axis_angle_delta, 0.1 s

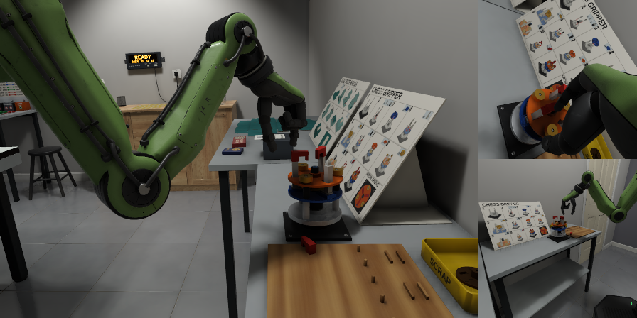R 501 -203 198, 0 -14 -99, 100 1 0, 25, tips 15 18 124, 16 73 126, 7 43 74, -10 40 66. Base. Camera 53 -676 352, 56 78 -27, 80 -59 -5

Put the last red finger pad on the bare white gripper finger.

position: -0.9 -2.7 -1.4; rotation: 0.00 0.00 -1.00 6.5; gripper: 2.6; thumb: 0.0 0.0 0.0; index: -0.1 0.2 -0.1; middle: 0.0 0.0 0.0; ring: 0.0 -0.1 0.0
base: 0.0 0.0 0.0
